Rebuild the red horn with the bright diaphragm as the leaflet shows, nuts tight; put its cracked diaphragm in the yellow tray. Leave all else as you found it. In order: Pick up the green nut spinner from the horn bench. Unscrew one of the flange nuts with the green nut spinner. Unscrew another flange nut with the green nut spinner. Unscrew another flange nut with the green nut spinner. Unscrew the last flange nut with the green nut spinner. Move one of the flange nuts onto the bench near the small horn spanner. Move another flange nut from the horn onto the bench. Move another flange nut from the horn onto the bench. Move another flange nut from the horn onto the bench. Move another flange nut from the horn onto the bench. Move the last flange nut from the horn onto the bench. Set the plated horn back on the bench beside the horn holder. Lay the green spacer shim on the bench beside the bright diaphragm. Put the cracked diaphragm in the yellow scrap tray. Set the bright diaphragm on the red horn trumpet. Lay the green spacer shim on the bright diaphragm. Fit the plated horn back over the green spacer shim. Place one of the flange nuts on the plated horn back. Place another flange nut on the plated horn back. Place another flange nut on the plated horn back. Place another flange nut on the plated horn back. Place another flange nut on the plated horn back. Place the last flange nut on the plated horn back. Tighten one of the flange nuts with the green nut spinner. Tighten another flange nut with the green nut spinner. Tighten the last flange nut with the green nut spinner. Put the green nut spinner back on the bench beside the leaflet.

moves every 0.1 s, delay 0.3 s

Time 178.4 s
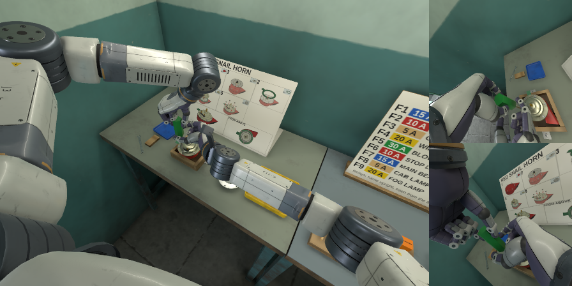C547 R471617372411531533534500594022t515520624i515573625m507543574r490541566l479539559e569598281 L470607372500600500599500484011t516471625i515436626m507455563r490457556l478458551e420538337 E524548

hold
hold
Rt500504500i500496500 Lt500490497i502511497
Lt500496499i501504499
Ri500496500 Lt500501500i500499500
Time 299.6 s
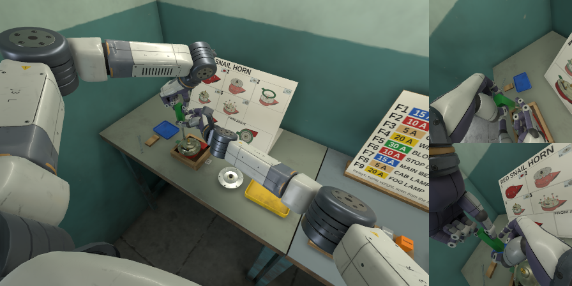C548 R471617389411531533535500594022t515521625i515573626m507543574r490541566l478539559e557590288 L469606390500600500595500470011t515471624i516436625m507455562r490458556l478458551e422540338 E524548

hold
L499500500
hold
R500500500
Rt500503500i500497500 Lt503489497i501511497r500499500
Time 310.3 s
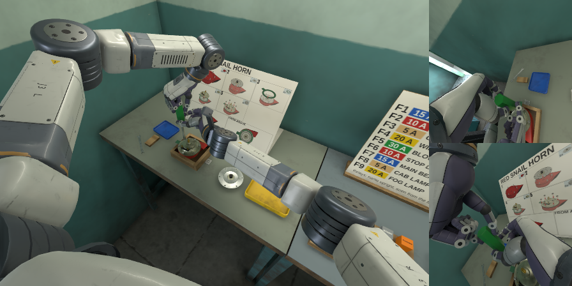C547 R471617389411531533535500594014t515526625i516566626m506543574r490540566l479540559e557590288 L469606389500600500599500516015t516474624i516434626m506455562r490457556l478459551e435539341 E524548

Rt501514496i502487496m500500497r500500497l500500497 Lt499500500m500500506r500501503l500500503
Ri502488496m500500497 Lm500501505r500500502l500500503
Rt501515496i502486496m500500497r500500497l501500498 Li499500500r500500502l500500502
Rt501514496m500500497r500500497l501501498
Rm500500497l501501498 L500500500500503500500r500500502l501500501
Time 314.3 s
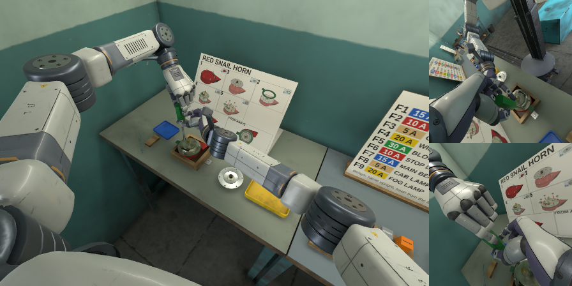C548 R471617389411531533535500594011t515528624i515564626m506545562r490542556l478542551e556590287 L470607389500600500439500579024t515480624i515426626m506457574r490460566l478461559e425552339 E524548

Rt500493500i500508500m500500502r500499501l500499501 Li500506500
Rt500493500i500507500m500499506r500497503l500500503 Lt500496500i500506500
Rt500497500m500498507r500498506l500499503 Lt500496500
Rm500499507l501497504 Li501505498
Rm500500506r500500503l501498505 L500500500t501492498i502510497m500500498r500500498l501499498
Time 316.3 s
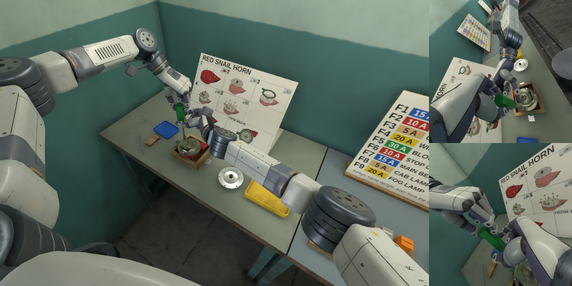C548 R471617389411531533535500594023t515521624i515574626m506543574r490540566l478539559e557590288 L470607390499600500402499518011t515473624i516437625m507456564r490459557l479459552e405549330 E524548

L500500500500460499500
L500500500500461500500
L500500500500461500500
L499500500500461500500
L499500501501460500500
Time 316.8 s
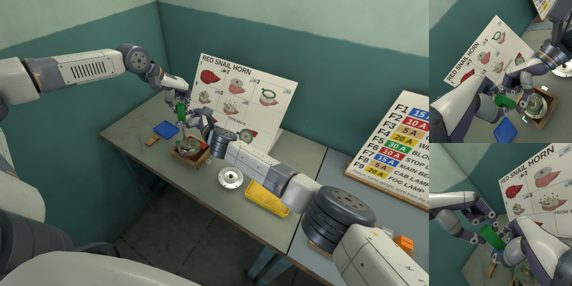C547 R471617389411531533535500594023t515521624i515574626m506543574r490540566l478539559e557590288 L470607391500600500419500441012t515473624i516437625m507455563r490457556l478458551e393546321 E524548

L499500501501455500500
L499500500500450500500
L499500500500445500500e531495524
L499500500500443501500
L500499499500442501500
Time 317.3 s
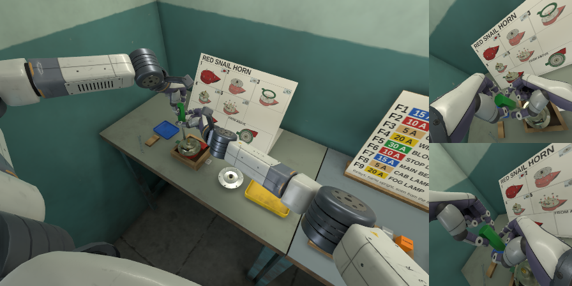C547 R471617389411531533535500594023t515521624i515574626m506543574r490540566l478539559e557590288 L470607390500600500477500403012t515473624i516437625m507455563r490457556l478458551e394545322 E524548

L500500498499443501500e545500525
L500500498499443500500
L500500498499442500500e546500519
L501500497499442501500e548490516
L501500498499443501500e545482511
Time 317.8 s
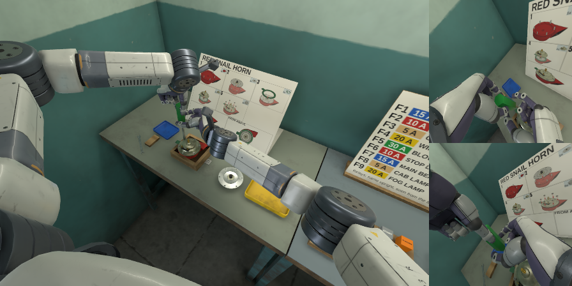C548 R471617389411531533535500594023t515521624i515574626m506543574r490540566l478539559e556590287 L469607390501600500568500427012t515473624i516437625m507455563r490457556l478458551e412544334 E524548

L502499499500459501500e533484506
L501499500500481500500
hold
R499500500
hold
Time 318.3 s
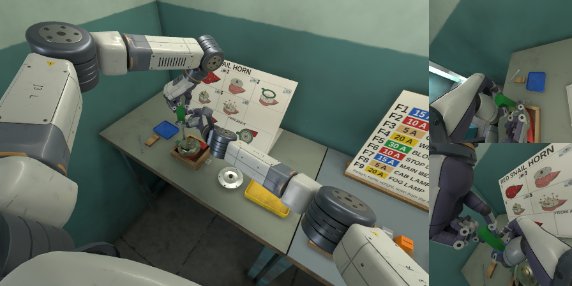C548 R471617389411531533535500594023t515521624i515574626m506543574r490540566l478539559e556590288 L469606389500600500599500512012t515473624i516437625m507455563r490457556l478458551e433539341 E524548

Lt503486497
Rt500503500i500496500 Lt502488497i501512497
Rt500505500i500493500 Lt501494499i501505499
R500500500t500505500 Lt499501500i501500500
Rt500505500i500493500 Lt499503500i500498500
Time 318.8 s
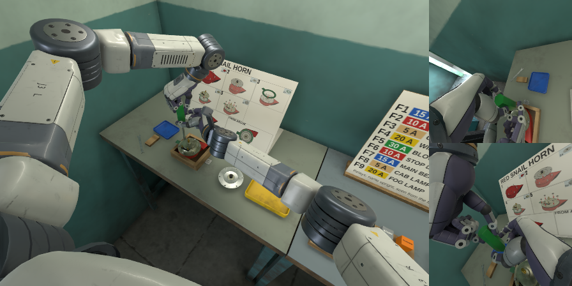C548 R471617389411531533535500594023t515521624i515574626m506543574r490540566l478539559e557590288 L470606389500600500599500516012t515473624i516437625m507455563r490457556l478458551e435538341 E524548

Rt500504500i500493500 Lt500505500i500496500
Rt500504500i500493500 Lt500508500i500490500m500501504r500501502l500501501
Rt500503499i500495498 Lt500505500i500492500m500501506r500502506l501502505
Rt500509498i501491497m500500498r500501498l501500498 Lt500502500m500500507r500501504l500501504
Rt501514496i502487495m500500497r500500497 Lm500500506r500503504l500501503
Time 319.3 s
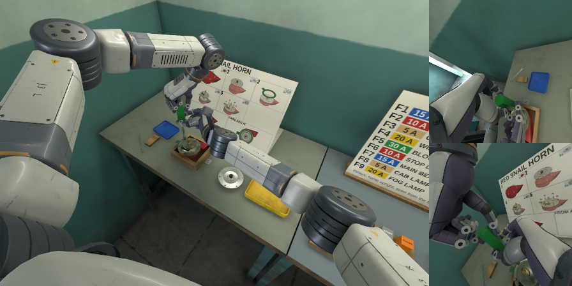C548 R471617389411531533535500594012t515526625i515565626m506543574r490540566l478539559e557590288 L470606389500600500599500516016t515476624i515434626m507455563r490457556l478458551e435538341 E524548

Rt501515496m500500497r500500497l501500497 Lm499500505r500502504l500500502
Rt501515496i502486496m500500497r500500497
Rm500500497r500500497l501500498 Lm500500502l500500502
Rm500500497r500500497l500500498 Lr500500502
Rm500500497r500500497l500500498 L500500500500507500500m500500501l500500502
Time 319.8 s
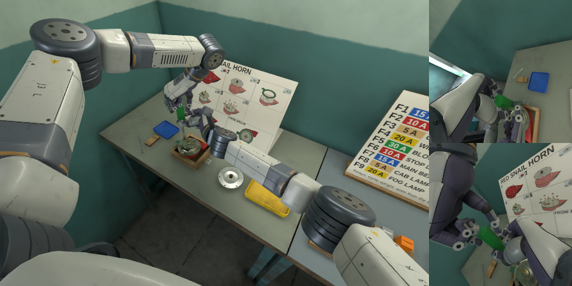C548 R471617389411531533535500594011t515527624i515563625m506543572r490540563l479539557e557590288 L470606389500600500599500516024t515481624i516426626m506456572r490461562l478460556e434538341 E524548

L500500500500516500500r500499501
Rm500500497r500501497l500501498 L500500501500531500500r500499501
L500500501500546500500e472489491
Rm500500497l500501498 L500500501500555500500l501501501
L500500500500556500500e459492484
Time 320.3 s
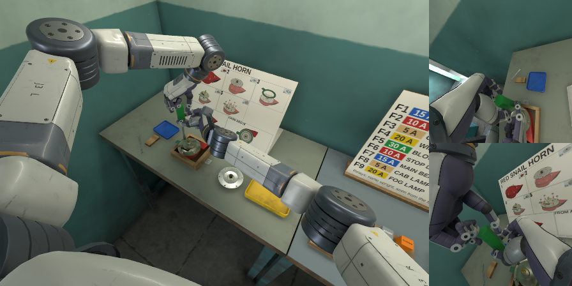C548 R471617389411531533535500594011t515527624i515563626m507544568r490540559l479539554e556590288 L470606389500600500600500506024t515480624i516426626m506457574r490460565l478460558e433538341 E524548

Rm500501498r499501499l500501499 L500500500500556500500
L501500501500557500500e455500478
L501500501500557500500
Rr500502499 L501500500500556500500
L500500500500552499500e463509475
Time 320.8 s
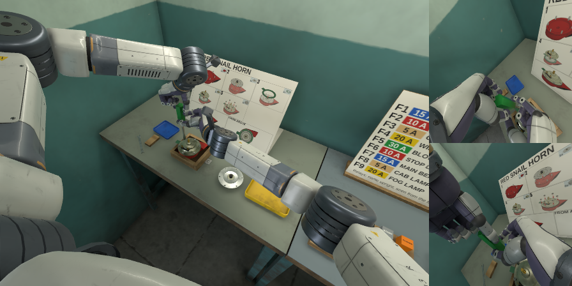C547 R471617389411531533535500594011t515527624i515563626m507544564r490541557l478541552e557590288 L470606390500600500566500424024t515480624i516426626m506457574r490460566l479461560e415534334 E524548

L500500501500548499500
L500500501500544499500
L500500501500540499500
L499500501499537499500
L499500501500535500500
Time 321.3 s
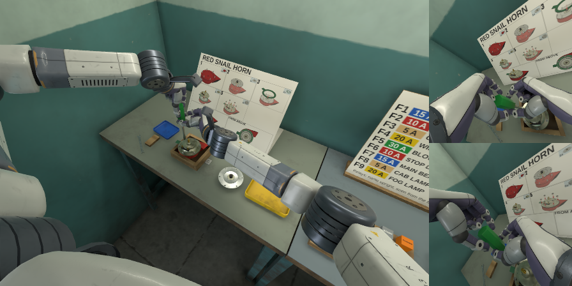C547 R471617389411531533535500594011t515527624i515563626m507545563r490543556l478541551e557590288 L470606390499600500476500403024t515480624i516426626m506457574r490460566l479461560e396538323 E524548

L500500501500536500500e501513503
L500501500500537500500e505520507
L500501500500539499500e508522509
L500500500500545500500
L500499500500551500500
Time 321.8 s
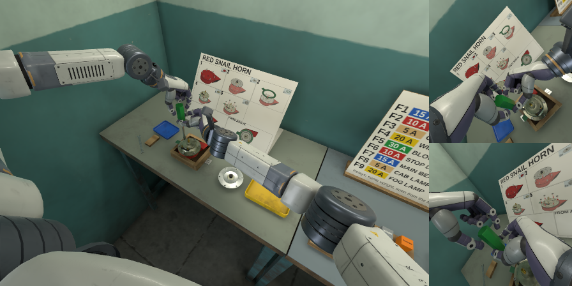C548 R471617389411531533535500594011t515527624i515563626m507545563r490543556l478541551e556590288 L470606390499600500421499439024t515480624i516426626m506457574r490460566l479461560e393542320 E524548

L501500500500555500500
L501501500500556500500
L501500500500558500500
L501500499500556500500e557500527
L500500499500539501500
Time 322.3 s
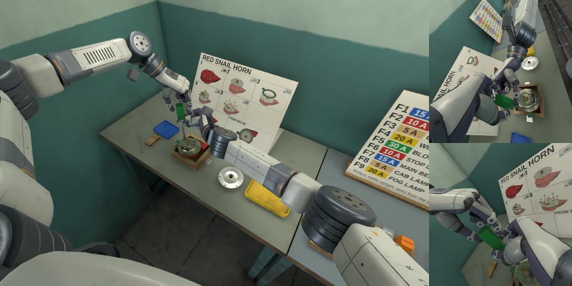C548 R471617389411531533535500594011t515527624i515563626m507545563r490543556l478541551e557590288 L470606390500600500401500516024t515480624i516426626m506457574r490460566l479461560e404550329 E524548

L500498500500518501500
hold
hold
hold
hold
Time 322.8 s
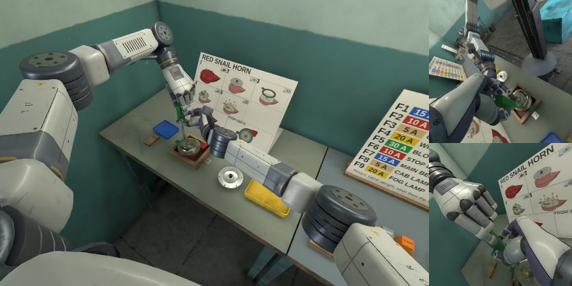C548 R471616389411531533535500594011t515527624i515563626m507545563r490543556l478541551e556590288 L470606389501600500439501579024t515480624i516426626m506457574r490460566l479461560e424550339 E524548

Rt501512497i502488496 Lt500496500i500504500
Rt501505499i501495499 Lt500495500i500506500
Rt500499500i500501500 Lt500495500i500506500
Rt500497500i500503500 Lt500496500i500506500
Rt500495500i500504500 Lt500496500i500506500
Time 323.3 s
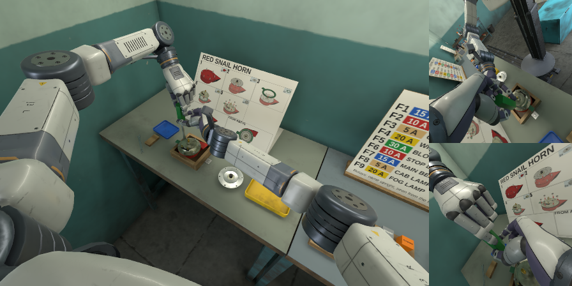C548 R471616389411531533535500594011t515527624i515563626m507545563r490543556l478541551e557590288 L470606389500600500439500579023t515480624i516427626m506457574r490460566l479461560e425550339 E524548

Rt500492500i500510500m500500502r500498504l500499502 Lt500496500i500506500
Rt500495500i500507500m500500506l501498505 Lt500498500
Rt500499500r500498507 Lt500496499i500506498r500500499
Rm499500506l500499502 Lt500490497i501510496m500500497r500500497l500500498
Rm499499505r500500504l500500502 Lt501486496i502513495l501500497
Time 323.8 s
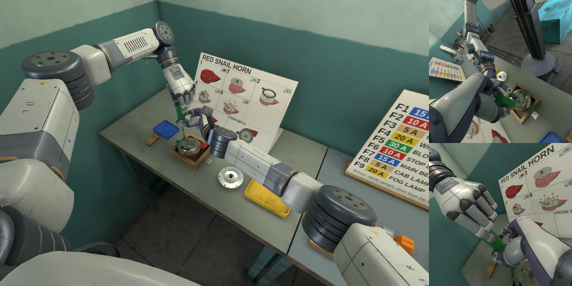C548 R471616389411531533535500594020t515522624i515569626m507545564r490543557l478541552e557590288 L470606389500600500439500579013t515474625i516435626m506457574r490460566l479461560e425550339 E524548

Rm500499504r500500502 Li502512496m500500497r500500497
Rm500500502r500500502 L500500500m500500497r500500497l501499497
Rm500500502l500500502 Lm500500497r500500497
Rm500500501r500500502 Lm500500497r500500497l500500498
Lm500500497r500500497l500500498
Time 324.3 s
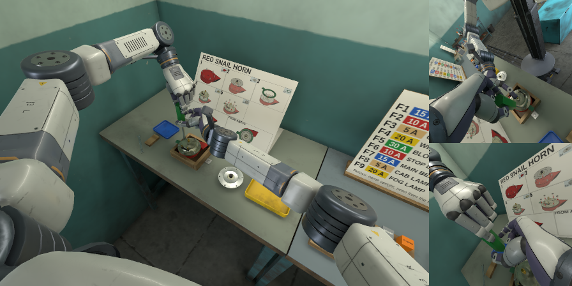C548 R471616389411531533535500594023t515521624i515574626m506544573r490541564l478539557e557590288 L470606389500600500439500579011t515473624i516437625m506456571r490460563l479461557e425550339 E524548

Rl501500501 L500500500500492500500
L500500501500482500500m500500497r500499497l500499498
L499500501500467500500e467497488
L500500501500453500500m500500497l500499498
L499500500500445500500
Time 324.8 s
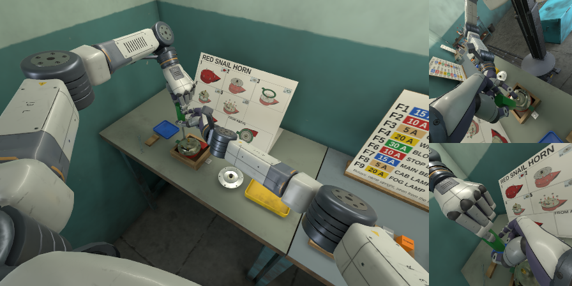C548 R471616389411531533535500594023t515521624i515574626m506543574r490541566l478539559e557590288 L470606389500600500436500577011t515473624i516437625m506456567r490460559l479460553e424550339 E524548

L499500500501443500500m500499498r500499499l500499499e449495470
L499500501501447499500
L501500501501452499500
L501500501501455499500r499498500
L500500500500459499500e485491486
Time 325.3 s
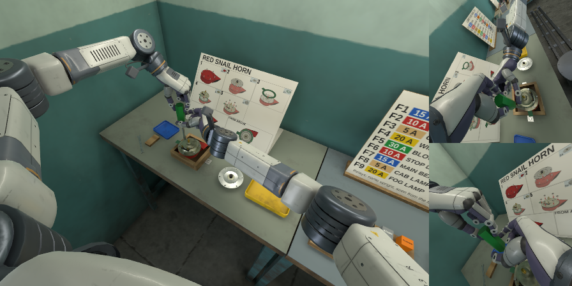C548 R471617389411531533535500594023t515521624i515574626m506543574r490541566l479539559e557590288 L470607390499600500400499508011t515473624i516437625m506456563r490459557l478459551e403549329 E524548

L499500500500461499500
L499500500500461500500
L500501500500461500500
L500500500500461500500
L499500501500458500500
